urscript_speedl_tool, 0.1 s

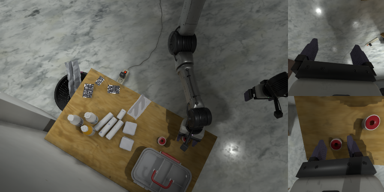R 182 1008 71, -14 90 -41, -94 0 33, 59. L 501 964 254, 0 100 0, -100 0 -2, 94. Base. Camera 1054, -1 97 26, 100 1 0

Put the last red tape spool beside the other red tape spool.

speedl(in_tool([0.062, 0.174, -0.043, 0.00, 0.00, 0.00]), a=5) # right
rq_move(84) # right
speedl(in_tool([0.000, 0.000, 0.000, 0.00, 0.00, 0.00]), a=5) # left
rq_move(0) # left
set_base([0.000, 0.000, 0.00])
